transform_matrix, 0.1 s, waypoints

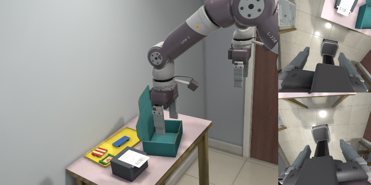R 322 -128 378, 0 0 -100, 0 -100 0, 94. L 485 192 338, 0 0 -100, 0 -100 0, 94. Base. Camera 148 875 777, 49 -78 -39, -87 -48 -12
right matrix: 1.000 0.000 0.002 0.322 0.000 -1.000 -0.002 -0.128 0.002 0.002 -1.000 0.378; gripper: 0.094
left matrix: 1.000 0.000 0.002 0.485 0.000 -1.000 -0.002 0.192 0.002 0.002 -1.000 0.338; gripper: 0.094
base: 0.000 0.000 0.000

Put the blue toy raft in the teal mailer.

right matrix: 1.000 0.000 -0.001 0.325 0.000 -1.000 0.000 -0.129 -0.001 0.000 -1.000 0.377
left matrix: 1.000 0.000 -0.001 0.488 0.000 -1.000 0.000 0.191 -0.001 0.000 -1.000 0.337
base: 0.095 -0.026 -0.043
